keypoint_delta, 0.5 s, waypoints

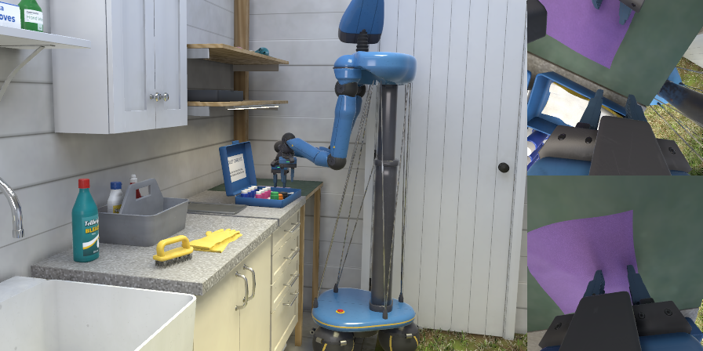R 99 511 3270, 0 100 0, 95 0 -30, 43. L 134 452 3113, -1 99 15, 100 1 1, 43. Base. Camera 538, 0 14 99, 100 -1 0

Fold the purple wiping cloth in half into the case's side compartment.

R479490564497499488498499489 L429518563505500474507501499 B500500500
